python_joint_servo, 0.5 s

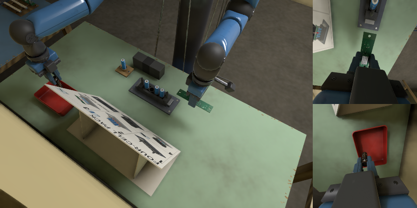R joints 17 27 65 0 -92 -96, 575 -364 111, 0 0 -100, 98 -18 1, 17. L joints -6 3 102 0 -105 -94, 451 176 129, 0 0 -100, -98 18 0, 29. Torso joints 822. Base. Camera 865 187 744, -48 -19 -86, -40 92 2
right.servo_j([0.291, 0.469, 1.141, -0.003, -1.604, -1.681])
right.gripper.move(0.017)
left.servo_j([-0.107, 0.052, 1.783, 0.002, -1.831, -1.648])
left.gripper.move(0.029)
torso.move(0.822)
base.move(0.000, 0.000, 0.000)

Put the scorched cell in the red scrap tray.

right.servo_j([0.291, 0.492, 0.968, -0.003, -1.454, -1.680])
right.gripper.move(0.000)
left.servo_j([-0.106, 0.051, 1.785, 0.002, -1.831, -1.649])
left.gripper.move(0.000)
